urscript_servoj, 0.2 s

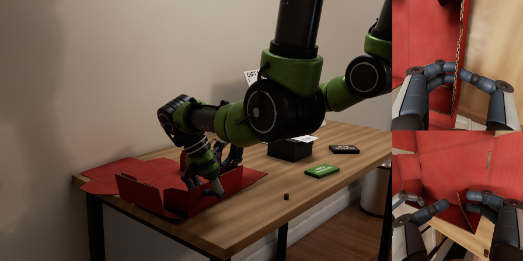R joints 3 5 70 69 -88 62, 492 -70 67, 14 50 -85, 18 -86 -48, 28, tips 0 -23 130, 12 22 131, -12 21 131. L joints -13 0 83 23 -103 10, 435 59 43, 27 -32 -91, -96 -9 -26, 0, tips 0 9 126, 12 -6 128, -12 -4 128. Torso joints 777. Base. Camera -264 811 501, 67 -69 -27, -72 -70 1
servoj([0.0551, 0.0918, 1.2204, 1.2107, -1.5405, 1.0804]) # right
rq_move(199) # right
set_thumb([0.000, -0.023, 0.130]) # right
set_index([0.012, 0.022, 0.131]) # right
set_middle([-0.012, 0.021, 0.131]) # right
servoj([-0.2268, -0.0051, 1.4531, 0.4095, -1.7959, 0.1750]) # left
rq_move(255) # left
set_thumb([0.000, 0.009, 0.126]) # left
set_index([0.012, -0.006, 0.128]) # left
set_middle([-0.012, -0.004, 0.128]) # left
set_torso([0.777])
set_base([0.000, 0.000, 0.0000])

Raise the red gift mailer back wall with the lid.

servoj([0.1258, 0.1187, 1.2336, 1.1573, -1.6054, 1.0940]) # right
set_thumb([0.000, -0.024, 0.130]) # right
servoj([-0.2258, -0.0033, 1.4423, 0.4074, -1.7883, 0.1706]) # left
set_thumb([0.000, -0.003, 0.119]) # left
set_index([0.012, 0.008, 0.120]) # left
set_middle([-0.012, 0.007, 0.121]) # left
set_base([0.000, 0.000, 0.0002])
